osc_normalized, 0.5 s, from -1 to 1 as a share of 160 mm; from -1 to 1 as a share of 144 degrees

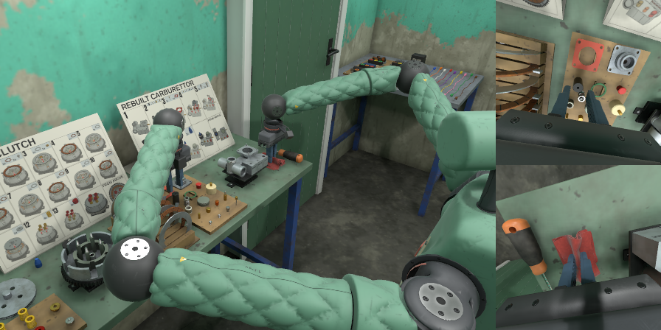R 774 -265 864, 0 0 -100, 0 100 0, 9. L 854 144 921, 0 0 -100, -1 -100 0, 31. Base. Camera 49 835 1626, 52 -68 -52, -79 -61 2

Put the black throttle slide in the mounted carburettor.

[-0.050, -0.043, 0.371, 0.000, 0.001, 0.000, 0.13, 0.001, 0.003, -0.148, 0.000, 0.000, 0.000, 0.44, 0.000, 0.000, 0.000]
